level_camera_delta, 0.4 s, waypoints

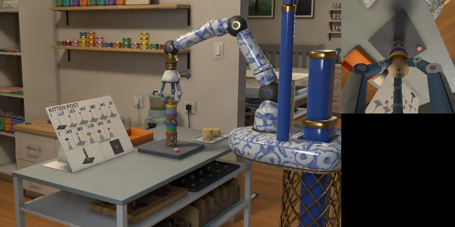R 3 369 2262, 0 100 0, -18 0 -98, 37, tips 0 -25 146, 25 12 146, -22 12 146. Base. Camera 620, 0 19 98, 100 0 0

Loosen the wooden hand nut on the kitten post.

R500498500500395500485t500512495i481491492m518494492 B500500500
